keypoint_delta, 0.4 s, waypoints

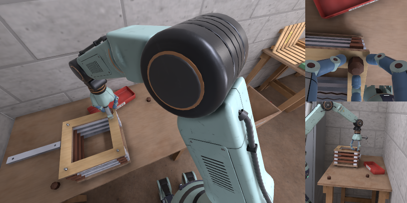R -204 494 322, 0 100 1, 99 1 -10, 42, tips 0 -29 146, 25 14 147, -25 15 147. Base. Head -13 53. Camera 681, 0 80 61, 100 0 0

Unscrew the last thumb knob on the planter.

R500500500507500500492500501t500509500i495497500m504497500 B500500500 E499498
